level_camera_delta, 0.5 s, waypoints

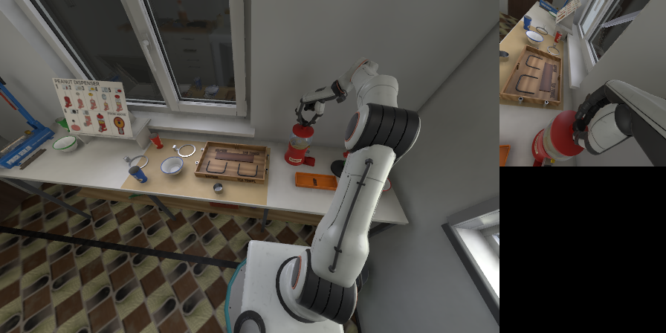R 287 528 702, 0 100 -1, -81 1 59, 22, tips 20 45 177, 34 88 178, 9 88 177, -14 58 84, -30 58 76. Base. Camera 1589, 0 79 62, 100 0 0

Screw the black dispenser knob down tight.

R499500500502579500485t504516496i499494498m500493498r499501496l500501496 B500500500
